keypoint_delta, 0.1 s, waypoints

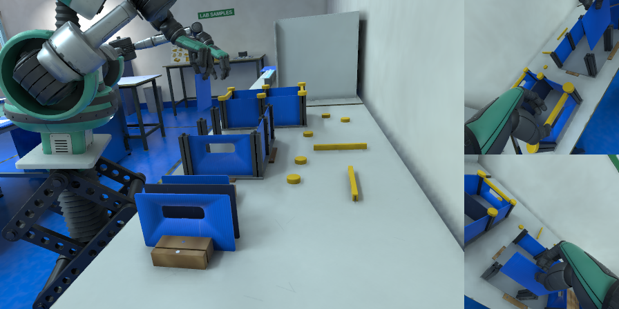R -110 128 1102, 4 100 -9, 98 -6 -20, 0, tips 15 39 125, 24 53 126, 6 53 126, -10 43 56, -22 41 51. L -74 176 1432, 0 100 -1, -81 0 59, 26, tips 15 -26 124, 23 -67 126, 6 -67 125, -10 -40 66, -21 -39 59. Base. Camera 1184, -4 35 93, 100 10 0

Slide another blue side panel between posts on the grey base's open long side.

R502504504506500494506499494t501511496i499494498m499494497r500500500l501499501 L500500498504500499496500504t500500500i500500500m500500500r500500500l500501500 B500500500
